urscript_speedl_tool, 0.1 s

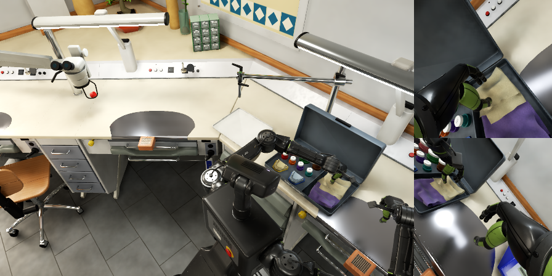R 655 1068 570, 3 100 7, 44 -7 89, 46, tips 15 16 125, 24 77 125, 7 77 126, -10 40 67, -21 39 59. L 576 1173 825, 2 100 2, -76 3 -65, 43, tips 15 -18 124, 24 -76 126, 6 -76 125, -10 -40 65, -21 -39 59. Base. Camera 1235, -4 71 70, 100 6 0

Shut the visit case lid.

speedl(in_tool([0.000, 0.000, 0.000, 0.00, 0.00, 0.00]), a=5) # right
rq_move(133) # right
set_thumb([0.000, 0.000, 0.000]) # right
set_index([0.000, 0.000, 0.000]) # right
set_middle([0.000, 0.000, 0.000]) # right
set_ring([0.000, 0.000, 0.000]) # right
set_little([0.000, 0.000, 0.000]) # right
speedl(in_tool([-0.038, 0.023, -0.122, 0.11, 0.00, 0.00]), a=5) # left
rq_move(136) # left
set_thumb([0.000, 0.000, 0.000]) # left
set_index([0.000, 0.000, 0.000]) # left
set_middle([0.000, 0.000, 0.000]) # left
set_ring([0.001, -0.002, 0.010]) # left
set_little([0.000, 0.000, 0.000]) # left
set_base([0.000, 0.000, 0.00])
